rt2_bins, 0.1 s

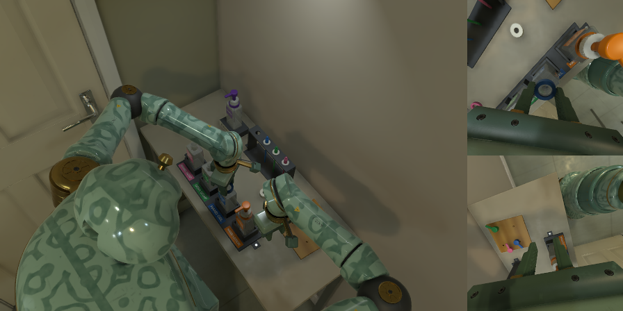R 379 -38 1051, 1 0 -100, -98 19 -1, 30. L 405 191 964, 0 0 -100, -91 -41 0, 37. Base. Camera 20 -302 2025, 37 44 -82, 76 -65 -1

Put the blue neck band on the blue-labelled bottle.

0 128 128 128 128 128 128 185 128 128 126 128 128 128 180 128 128 128
